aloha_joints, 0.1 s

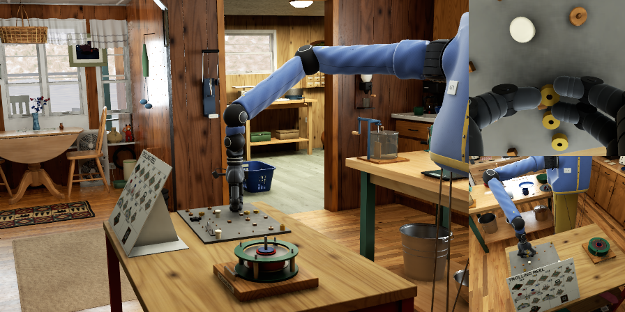R joints 98 56 -124 93 -60 4 -134, 754 -496 866, 1 5 -100, -17 -98 -5, 11, tips 0 -17 158, 15 16 160, -15 16 160. Torso joints 798. Base. Camera 1014 1394 1396, -13 -98 -17, -99 14 -3
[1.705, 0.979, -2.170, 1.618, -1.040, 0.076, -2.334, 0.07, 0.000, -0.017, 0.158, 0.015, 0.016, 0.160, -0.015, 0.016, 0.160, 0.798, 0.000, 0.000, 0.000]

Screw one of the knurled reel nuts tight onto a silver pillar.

[1.719, 0.947, -2.166, 1.642, -1.052, 0.080, -2.350, 0.00, 0.000, -0.015, 0.157, 0.015, 0.014, 0.158, -0.015, 0.013, 0.159, 0.799, 0.000, 0.000, 0.000]
